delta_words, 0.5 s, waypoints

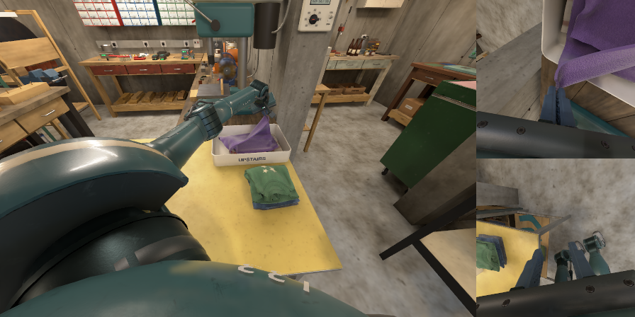R 370 322 -10, -5 93 37, 37 36 -85, 42. L 137 365 768, 29 74 61, -92 39 -5, 3. Base. Head 45 41. Camera 1341, 0 66 75, 100 0 0

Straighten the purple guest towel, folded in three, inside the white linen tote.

R right 0 L right 46 down 20 near 84 tipnear 11 cw 5 tipright 1 close 3 B500500500
